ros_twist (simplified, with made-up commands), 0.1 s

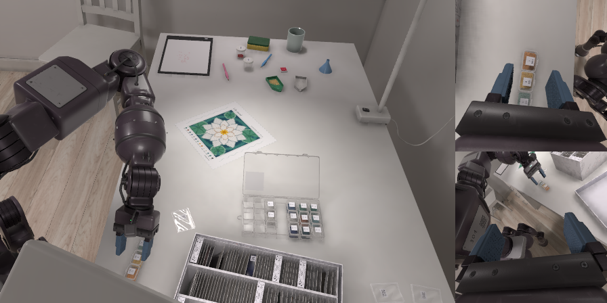R 613 -88 301, -30 90 -32, 90 17 -39, 94. L 478 366 67, 31 -47 -83, -82 -57 1, 52. Camera 979 144 929, -49 51 -70, 69 72 5

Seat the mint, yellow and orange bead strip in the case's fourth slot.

right_twist: {linear: {x: 0.000, y: 0.000, z: 0.000}, angular: {x: 0.00, y: 0.00, z: 0.00}}
right_gripper: {position: 0.094}
left_twist: {linear: {x: 0.001, y: 0.001, z: -0.074}, angular: {x: 0.00, y: 0.00, z: 0.00}}
left_gripper: {position: 0.052}
